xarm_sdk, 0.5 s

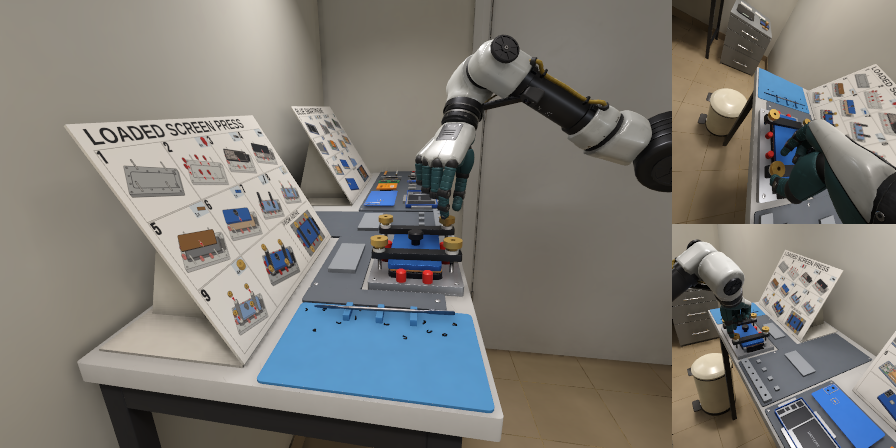R 558 -399 78, -1 0 -100, 63 78 -1, 18, tips 15 24 124, 15 70 125, 6 43 75, -10 40 66, -21 39 60. Base. Camera 719 171 240, 5 -95 -31, -100 -4 -6
arm.set_servo_cartesian([557.6, -398.8, 78.0, -179.7, -0.3, 141.3])
arm.set_gripper_position(162)
arm.move_thumb(15.1, 23.5, 123.9)
arm.move_index(15.0, 70.3, 125.4)
arm.move_middle(6.0, 43.3, 74.5)
arm.move_ring(-9.6, 40.2, 66.3)
arm.move_little(-20.8, 38.8, 59.6)
base.move(0.0, 0.0, 0.0)

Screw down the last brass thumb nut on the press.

arm.set_servo_cartesian([561.1, -403.2, 61.6, -180.2, 0.0, 161.9])
arm.set_gripper_position(164)
arm.move_thumb(15.3, 23.4, 123.9)
arm.move_index(14.7, 70.5, 125.3)
arm.move_middle(5.9, 43.3, 74.6)
arm.move_ring(-9.6, 40.2, 66.5)
arm.move_little(-20.5, 38.8, 59.6)
